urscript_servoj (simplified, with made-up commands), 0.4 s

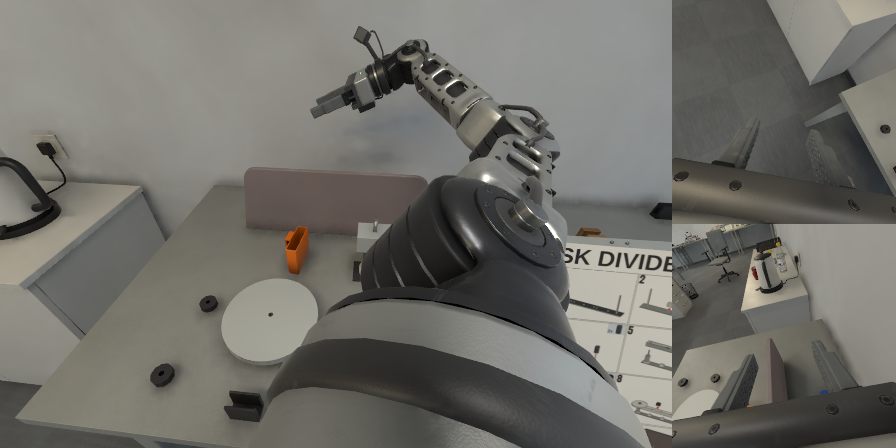R joints 117 108 -94 64 -51 72 -62, 345 -676 1064, 87 24 -43, 26 -97 0, 64. L joints 150 68 -133 124 -84 61 33, 439 247 1066, 54 -20 -82, -34 -94 0, 55. Torso joints 365. Base. Head -68 38. Camera 71 -80 1250, 29 -73 -62, -93 -37 0
right: servoj([2.0392, 1.8907, -1.6452, 1.1226, -0.8851, 1.2574, -1.0898])
right: rq_move(107)
left: servoj([2.6256, 1.1815, -2.3181, 2.1712, -1.4642, 1.0658, 0.5845])
left: rq_move(126)
set_torso([0.365])
set_base([0.000, 0.000, 0.0000])
set_head([-1.1930, 0.6649])

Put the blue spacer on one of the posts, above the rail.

right: servoj([2.0397, 1.8945, -1.6415, 1.1250, -0.8859, 1.2600, -1.0897])
left: servoj([2.6305, 1.1860, -2.3174, 2.1766, -1.4650, 1.0697, 0.5865])
set_base([0.058, 0.000, 0.0002])
set_head([-1.1911, 0.6649])
